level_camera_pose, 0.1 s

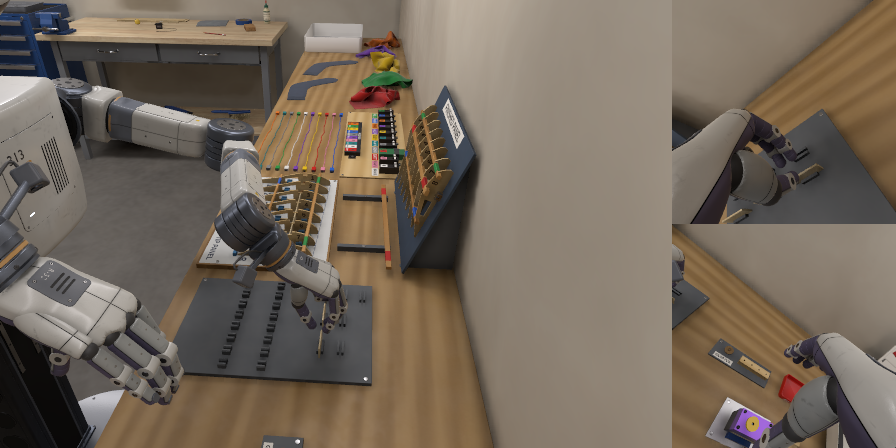R -218 384 327, 0 100 -1, 100 0 -7, 96, tips 15 -12 123, 21 106 124, 4 106 125, -13 107 122, -28 104 102. L -23 585 601, 5 100 0, -100 5 7, 10, tips 15 -35 124, 24 -59 125, 6 -60 126, -10 -41 66, -21 -39 59. Base. Camera 646, 0 54 84, 100 -1 0
R446596332500600499600500493096t500500500i500500500m500500500r500500500l500500500 L494646400505600500400505507010t500500500i500500500m500500500r500500500l500500500 B500500500

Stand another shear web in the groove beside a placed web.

L494650400506600500400506507010l499500500
